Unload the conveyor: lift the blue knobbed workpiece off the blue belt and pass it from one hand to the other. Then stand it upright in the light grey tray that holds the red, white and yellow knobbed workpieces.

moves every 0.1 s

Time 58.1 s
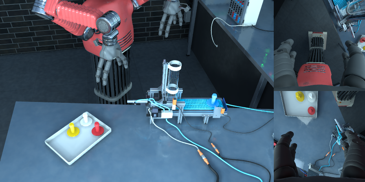C541 R475674482500600500559500581126t518426647i518574647m482574647r482426647e405616524 L547664563500600500441500419126t518574647i518426647m482426647r482574647e555621643

R499499501 L499499501
L503502498499501499500t500496500i500504500m500504500r500496500
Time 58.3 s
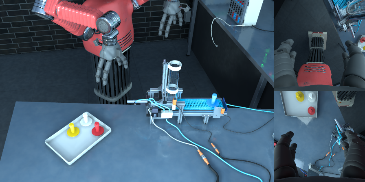C541 R475674482500600500559500581126t518426647i518574647m482574647r482426647e405616524 L547664563500600500441500419126t518574647i518426647m482426647r482574647e555621643

L509507495498503497500t500493500i500507500m500507500r500493500
L517515490496505494500t500490500i500510500m500510500r500490500
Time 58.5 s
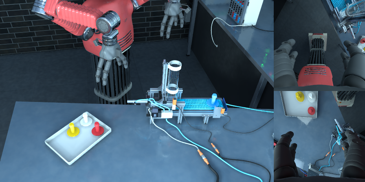C541 R475674482500600500559500581126t518426647i518574647m482574647r482426647e405616524 L549666561503600498439500421121t518569647i518432647m482432647r482568647e555621643

L524522486493508491500t500490500i500510500m500510500r500490500
L528526483491511490500t500491500i500511500m500511500r500489500
